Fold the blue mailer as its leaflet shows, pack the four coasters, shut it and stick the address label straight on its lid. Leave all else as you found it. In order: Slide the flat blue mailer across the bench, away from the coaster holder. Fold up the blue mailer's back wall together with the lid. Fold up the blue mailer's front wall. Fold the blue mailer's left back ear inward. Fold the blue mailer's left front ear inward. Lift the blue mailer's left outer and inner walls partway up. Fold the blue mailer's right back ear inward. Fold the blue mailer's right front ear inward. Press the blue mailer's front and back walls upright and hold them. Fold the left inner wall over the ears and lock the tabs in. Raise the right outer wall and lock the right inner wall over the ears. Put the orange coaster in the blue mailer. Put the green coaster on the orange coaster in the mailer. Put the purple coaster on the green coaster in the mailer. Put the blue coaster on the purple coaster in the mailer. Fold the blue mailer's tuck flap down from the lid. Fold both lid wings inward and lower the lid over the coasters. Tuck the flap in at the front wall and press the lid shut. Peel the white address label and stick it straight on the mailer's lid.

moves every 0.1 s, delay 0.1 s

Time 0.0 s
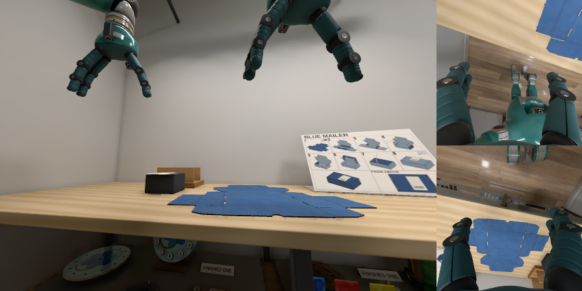C492 R531466297499600500400499491126t500425646i512574647m488574647e602431291 L440456330500600500599500511126t500575645i512426647m488426647e399425274 E494492

hold
R500498500 L500498500
R500493500e498502507 L500493499e498502505
R500487499e496500511 L500486499e498499507
R500482500501500500500e496494509 L500481500501500500500e499493506
R500477499e495490507 L500476499e502489505
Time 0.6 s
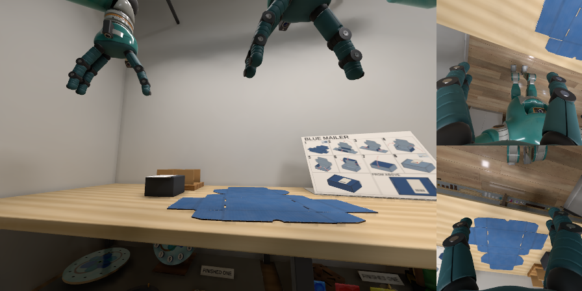C492 R531465296499600501400499491126t500425646i512574647m488574647e600434294 L440455329500600501599500511126t500575645i512426647m488426647e399429276 E494492

R500473499e494488506 L500472499e504486504
R500475499e495486504 L500475499e504483502
R500478500e497484501 L500478500e503481499
R500479499501500500500e498483500 L500479499e503479497
R500480499e499483499 L501479499501500500500e502480497
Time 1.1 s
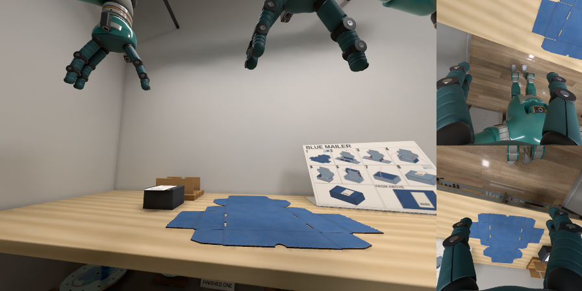C492 R531463294499600502400499491126t500425646i512574647m488574647e598438294 L440453327500600501599500511126t500575645i512426647m488426647e401430275 E494492

R500479499e499482498 L501478499e502479497
R500478500e499480496 L500478500e503478496
R500478499e499480496 L500477499e504477495
R500479499e499481495 L500479499e504478495
R500479499e500480494 L501479499e505479495
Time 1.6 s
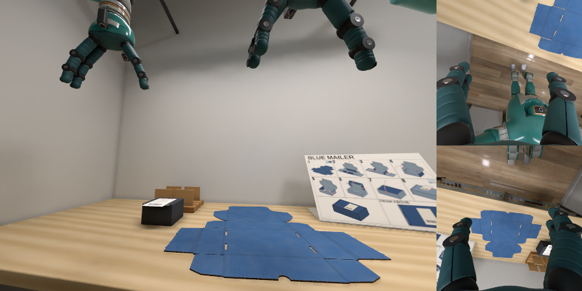C492 R531464292499600502400500491126t500425646i512574647m488574647e598441290 L440454325500600502599500511126t500575645i512426647m488426647e403432271 E494492

R500480499501500500500e500481493 L500480500501500500500e505479495
R500479500e499480491 L500479500e507478494
R499480500e499481490 L500480500500500500500e509479493
R500484501499500500500e498485490 L500484501e512482494
R500488503e499488489 L500490503499500500500e514483493
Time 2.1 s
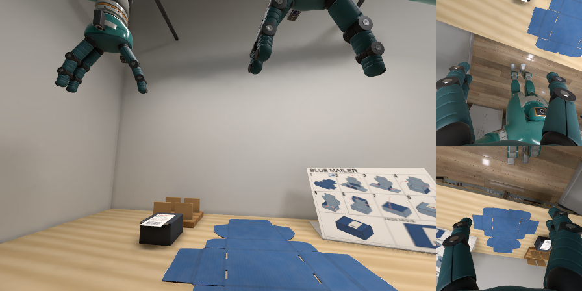C491 R531469291499600503400500491126t500425646i512574647m488574647e597446284 L440459324500600502599500511126t500575645i512426647m488426647e408436266 E494492

R500494503499500500500e499493490 L500496504499500500500e514487493
R499502504498500500500 L500505505498500500500
L499506504
hold
R500496499 L500494499
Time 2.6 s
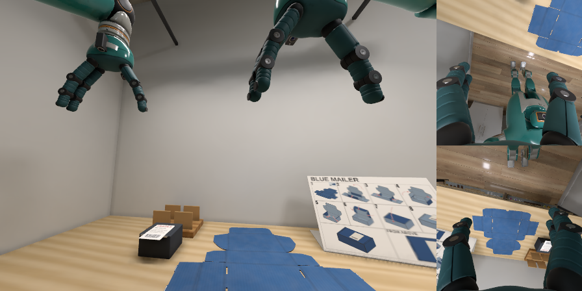C492 R531475292499600500400499491126t500425646i512574647m488574647e596452281 L440466325500600499599500511126t500575645i512426647m488426647e412441265 E494492

hold
E500541
hold
hold
hold
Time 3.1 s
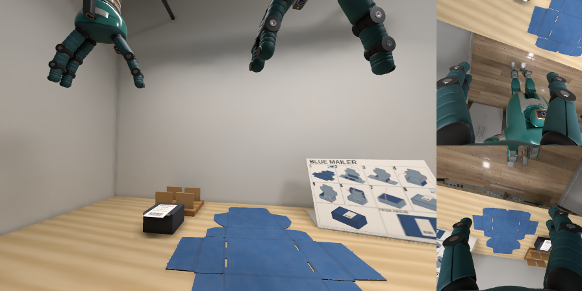C499 R531472291499600500400499491126t500425646i512574647m488574647e597449280 L440463324500600500599500511126t500575645i512426647m488426647e412437264 E494499

hold
hold
hold
B502498491
B504494475
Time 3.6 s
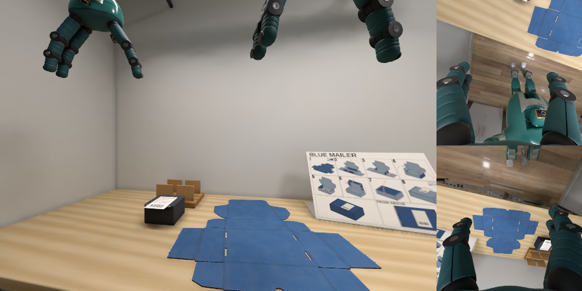C500 R531472290499600501400500491126t500425646i512574647m488574647e596449281 L440462324500600500599500511126t500575645i512426647m488426647e411437263 E494500

B507490457
B509487444
B510485439
B510486440
B508488450
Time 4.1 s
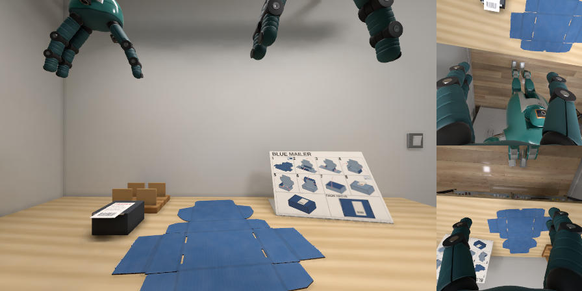C500 R531472291499600501400499491126t500425646i512574647m488574647e594449281 L440462324500600500599500511126t500575645i512426647m488426647e410437261 E494500

B505492466
B502497484
hold
hold
hold
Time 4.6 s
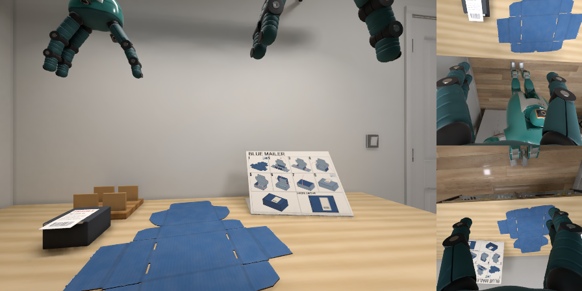C500 R531471290499600501400499491126t500425646i512574647m488574647e597449280 L440462324500600500599500511126t500575645i512426647m488426647e412437264 E494500

hold
hold
hold
hold
E500502
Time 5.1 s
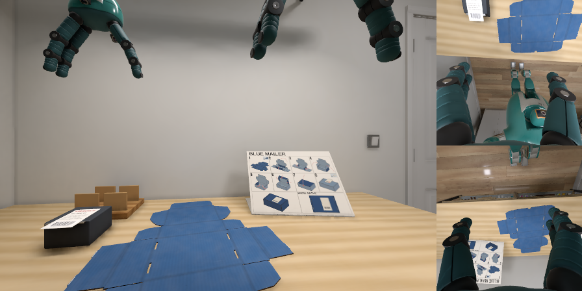C500 R531471290499600501400499491126t500425646i512574647m488574647e597449280 L440462324500600500599500511126t500575645i512426647m488426647e412437264 E494500

L500500500 E503517
E509545
R500500500 E515576
L500500500 E519596
E519596
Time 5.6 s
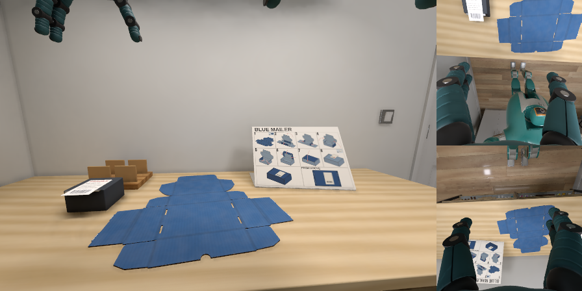C515 R535466288499600501400499496126t500425646i512574647m488574647e599443274 L445456326500600500600500505126t500575645i512426647m488426647e413431268 E497515

E515575
hold
hold
R500500500
hold
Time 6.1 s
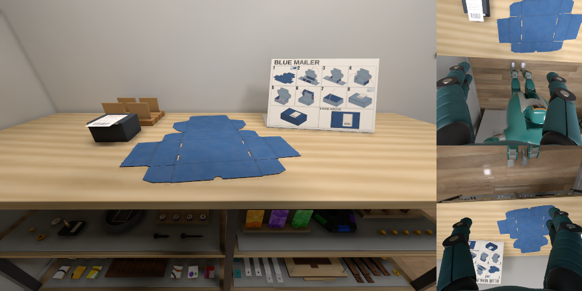C530 R538460287499600501400499502126t500425646i512574647m488574647e601437269 L451451330500600500600500500126t500575645i512426647m488426647e416425273 E500530

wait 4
L501501500500500499500
L504504501500501498500
L507507502500502496500
L510510503499502495500e498503500
L512513503499503493500e497503501
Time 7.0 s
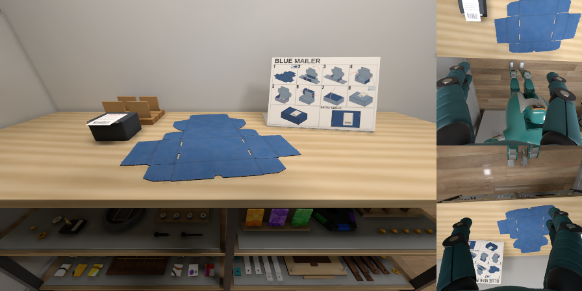C530 R538460287499600501400499502126t500425646i512574647m488574647e602437269 L453453330504600500600496498126t500575645i512426647m488426647e415427274 E500530

L516515503499503491500e495506501
L519518503499503489500e494508502
L522520503498503487500e493510502
L524521501498503485500e492511502
L526523501497501484500e491512502
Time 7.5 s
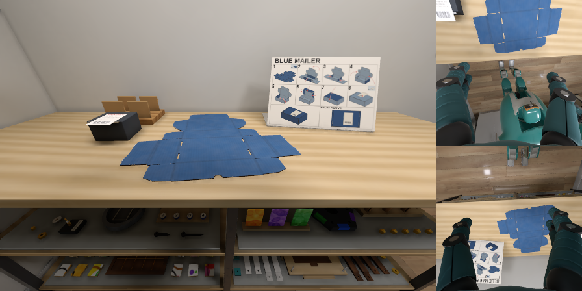C530 R538460287499600501400499502126t500425646i512574647m488574647e602437270 L465464332526597496596474493126t500575645i512426647m488426647e412431275 E500530

L529521500497500482500e491512501
L530523499495499481500e491515503
L531518498495498479500e489514501
L531519498494495478500e488516501
L530515499494493477500e487515499
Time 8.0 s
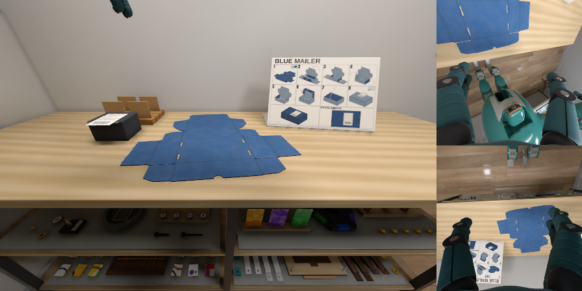C530 R538460287499600501400499502126t500425646i512574647m488574647e601437270 L480474331555583490583445498126t500575645i512426647m488426647e407439276 E500530

L529509500494491476500e487514498
L527506502493489477500e487514498
L524499504494487477500e486511496
L521494505495485478500e485509494
L516489506496484479500e485506492
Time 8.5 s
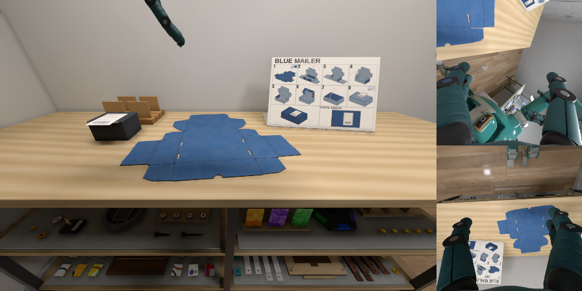C530 R538460287499600501400499502126t500425646i512574647m488574647e602437269 L497475332588548499547415521126t500575645i512426647m488426647e400445274 E500530

L511491508495482480500e485506492
L505492511494479482500e485505491
L499497514492477485500e486505491
L493502515490476488500e487504491
L487509517488475490500e488505492
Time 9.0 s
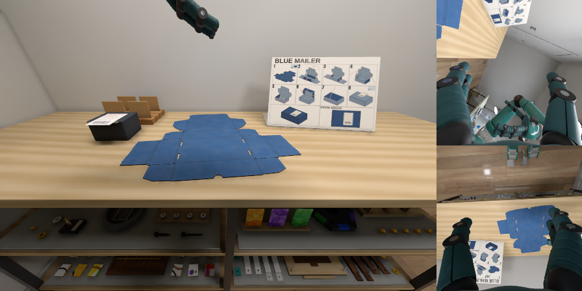C530 R538460287499600501400499502126t500425646i512574647m488574647e602437269 L499471338593523527511410541126t500575645i512426647m488426647e392447269 E500530

L481513521486473492500e489505492
L476515525485470493500
L471516528483468494500e495502496
L465519531480467493500e498501499
L460519531478466492500e500501501
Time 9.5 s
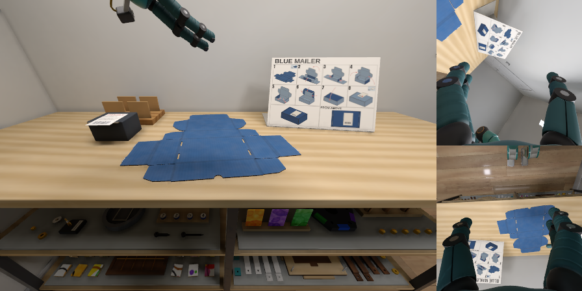C530 R538460287499600501400499502126t500425646i512574647m488574647e602437270 L486479352571525566470426560126t500575645i512426647m488426647e389449267 E500530

L456520528477465491500e502501502
L454522522476464491500e503501503
L455524513477465492500e504501504
L456529504476465493500e505502505
L458527497477467494500e505501505
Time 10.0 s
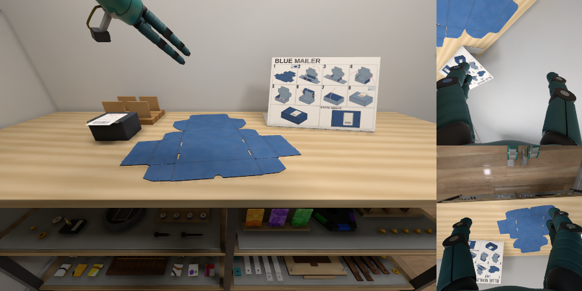C530 R538460287499600501400499502126t500425646i512574647m488574647e601437270 L462492364527550582423460550126t500575645i512426647m488426647e390450269 E500530

L461527491477469496500e506502506
L467527488477471497500e510504509
L475523489477474498500e514506512
L486519492477479498500e519508515
L495518494479486498500e520510517
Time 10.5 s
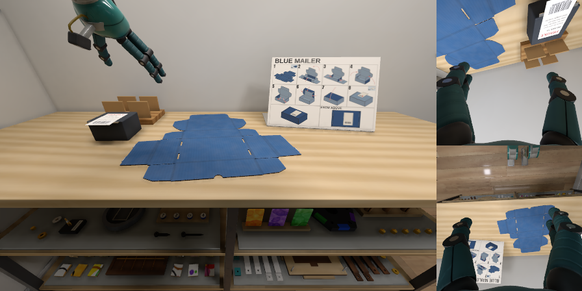C530 R538460287499600501400499502126t500425646i512574647m488574647e602437269 L443506358492581558403480514126t500575645i512426647m488426647e396453274 E500530

L502513496482490498500e519508514
L505513495484493497500e519509514
L507509494485495496500e517508511
L508508493486496496500e516508510
L509508492486496496500e515508509
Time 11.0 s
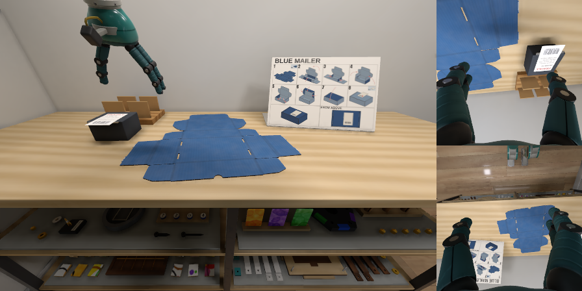C530 R538460287499600501400499502126t500425646i512574647m488574647e602437269 L445514354491596525401489503126t500575645i512426647m488426647e405457280 E500530

L510507492487497496500e514507508
L509506492489498496500e512506506
L509504492491499496500
L507503493492499496500
L506503494493499497500
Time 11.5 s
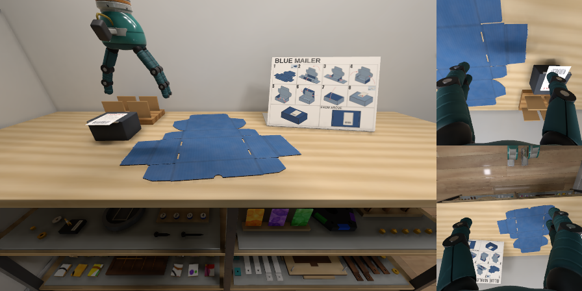C530 R538460287499600501400499502126t500425646i512574647m488574647e602437270 L450517349497600505400497501126t500575645i512426647m488426647e412461283 E500530

L505502496495500498500
L504501498497500498500
hold
L500500499
hold
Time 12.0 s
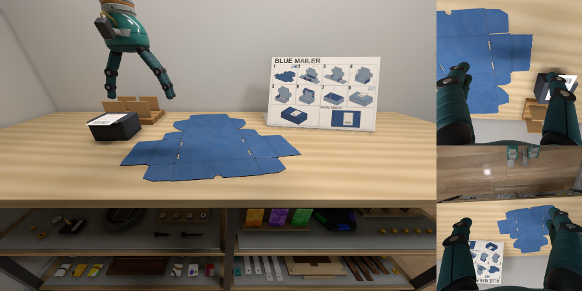C530 R538460287499600501400499502126t500425646i512574647m488574647e602437269 L452517347500600500400500500126t500575645i512426647m488426647e413461284 E500530

hold
R501516517e503500498 Lt500498500i500502500m500502500
R501532533e505499496 Lt500490500i500510500m500510500
R502539540e503500498 Lt500488500i500512500m500512500
R502538541e499506504 Lt500489500i500511500m500511500
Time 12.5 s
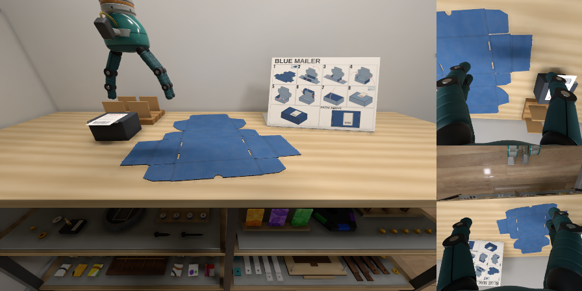C530 R538469296500600500400500502126t500425646i512574647m488574647e603437269 L452518347500600500400500500120t500569646i512432647m488432647e413461284 E500530

R502538540500499500500e495516510 Lt500492500i500511500m500511500
R502538540e492521513 Lt500494500i500511500m500511500
R502537540e491520512 Lt500494500i500511500m500511500
R502539540e489521513 Lt500494500i500511500m500511500
R501539540e487521514 Lt500493500i500511500m500511500
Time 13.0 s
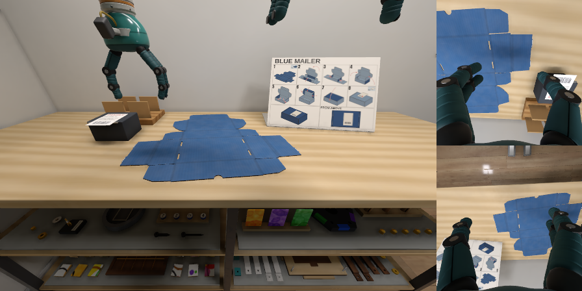C530 R540489317500600500400500501126t500425646i512574647m488574647e598447275 L452518347500600500400500500091t500557646i512449647m488449647e413462284 E500530

R501538540e484520513 Lt500493500i500511500m500511500
R502538540e482520513 L500500500t500492500i500511500m500511500
R502537540 Lt500491500i500512500m500512500
R502539540 Lt500491500i500512500m500512500
R501535537 Lt500491500i500512500m500512500
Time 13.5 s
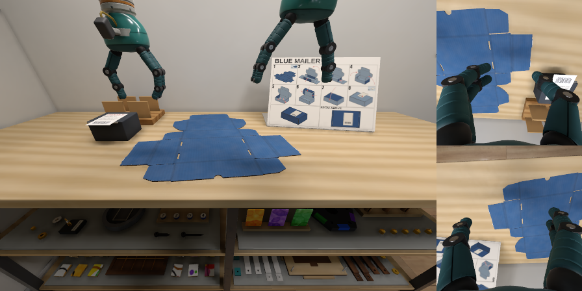C530 R542512341500600500400500501126t500425646i512574647m488574647e587458283 L452518347500600500400500500061t500544646i512467647m488467647e413461284 E500530

R500521523 Lt500491500i500506500m500506500
R500508508 Lt500489500i500506500m500506500
Lt500488500
R500499499500500500500 Lt500495499i500502499m500502499
Lt500493498i500507498m500507498
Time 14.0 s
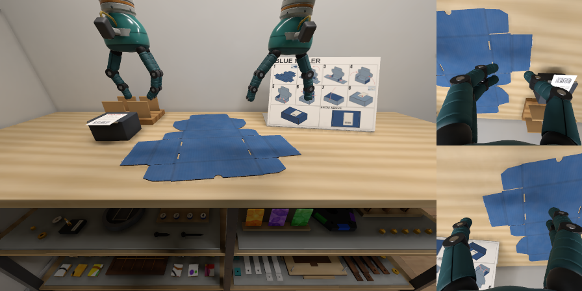C530 R542518347500600500400500501126t500425646i512574647m488574647e582462285 L452517347500600500400500500037t500530646i512475647m488475647e413461284 E500530

Lt500496500i500501500m500501500
Lt500493498i500504499m500504499
Lt500487497i500508498m500508498
Rt500498499i500502499m500502499 Lt500498500i500501500m500501500
Rt500491495i500509496m500509496 Lt500493499i500504499m500504499
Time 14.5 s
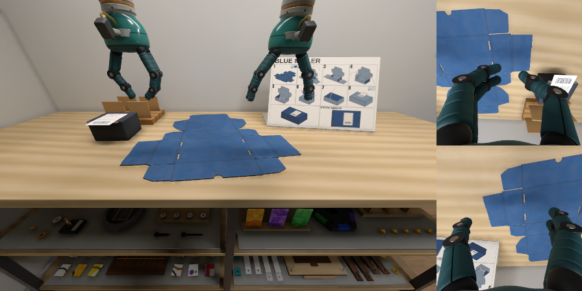C530 R542517347500600500400500501126t500425646i512574647m488574647e582462285 L452517347500600500400500500021t500520643i512482645m488482645e413461284 E500530

Rt500482488i500519489m500519489 Lt500489497i500506498m500506498
Rt500476482i500525484m500525484 Lt500486495i500509497m500509497
Rt500480484i500521485m500521485 Lt500490496
Rt500488490 Lt500496498i500503499m500503499
hold
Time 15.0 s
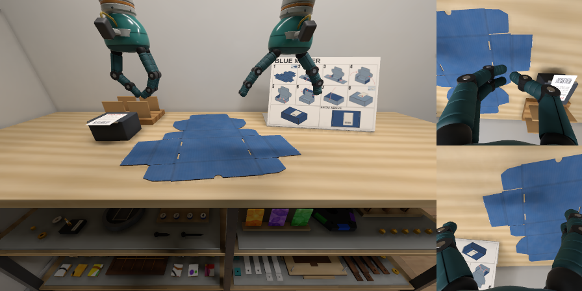C530 R542517347500600500400500501126t500399627i512600630m488600630e582462285 L452517347500600500400500500001t500507639i512490643m488490643e413461284 E500530

hold
hold
Lt500516506i500488504m500488504
Lt500518506i500486504m500486504
hold
Li500494501m500494501
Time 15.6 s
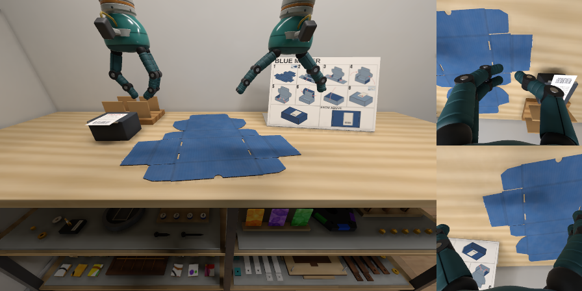C530 R542517347500600500400500501126t500398626i512601630m488601630e582461285 L452517347500600500400500500029t500524645i512477646m488477646e413461284 E500530

R499502502501499500500 L500502502
R492514513508498502500 L499516512506499496500
R483529525516497504500 L498534524513499491500
R478537531520496505500 L496544530516499488500
R477536532521496505500 L496544532517499488500
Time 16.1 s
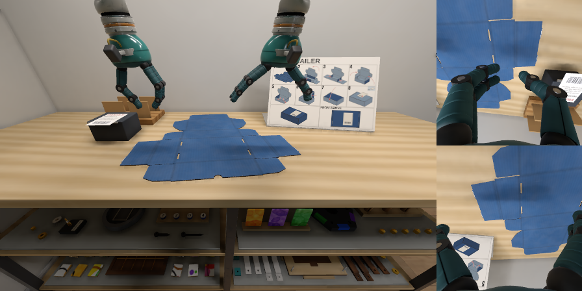C530 R536528356496598519400496496126t500398626i512601630m488601630e582468285 L451530356511598515401511500032t500525645i512476646m488476646e409470282 E500530

R478536532522496505500e495522500 L496543532518499488500
R478537532522496505500e493523500 L497544531518499489500
R478537533522496505500 L497544525514499491500
R479539532521496505500 L498544517509499493500
R483538526517497504500 L500533510506499496500
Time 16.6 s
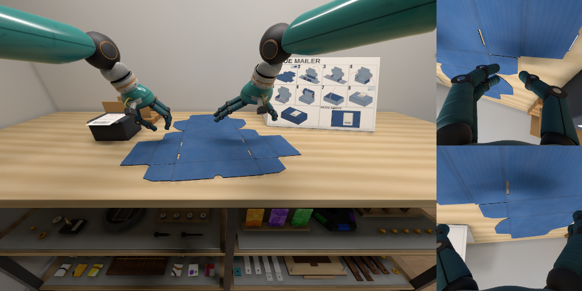C530 R525547375486583553401492486126t500398626i512601630m488601630e576482285 L450553370527588539404528503032t500525645i512476646m488476646e408487279 E500530

R488538518512498503500 L500523503
R493531509507499502500 L500511500
R498524503 L500508499
R500514502
Rt500501500 Lt500505502
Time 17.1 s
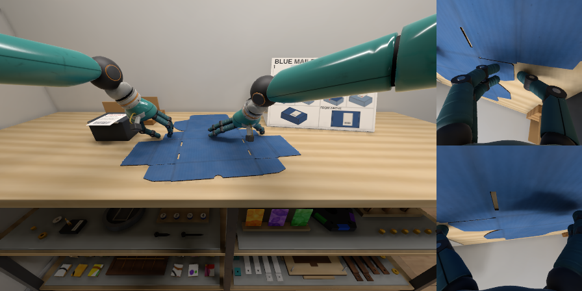C529 R521560380483576562402492483126t500396625i512601630m488601630e569492284 L450558372527586542404529504028t500522644i512476646m488476646e409491279 E500530

R501505501
Rt500502501 Lt500506503
R500504500 Lt500507503
R497502495 L506505494t500508503
R494500489 L510503489
